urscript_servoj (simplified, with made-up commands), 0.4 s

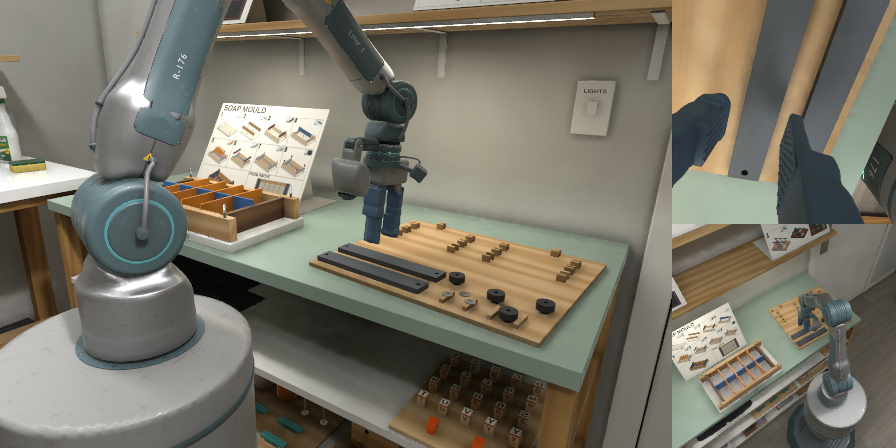R joints 34 18 117 -1 52 -103, 388 -241 64, -10 5 -99, -93 34 11, 44. Torso joints 104. Base. Camera -437 -474 359, 89 34 -30, 35 -94 1
servoj([0.5848, 0.3066, 2.0355, -0.0161, 0.9094, -1.7912])
rq_move(131)
set_torso([0.104])
set_base([0.000, 0.000, 0.0000])

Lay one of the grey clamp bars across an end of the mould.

servoj([0.5814, 0.3306, 2.0547, -0.0252, 0.8589, -1.7847])
set_base([0.000, 0.000, -0.0001])
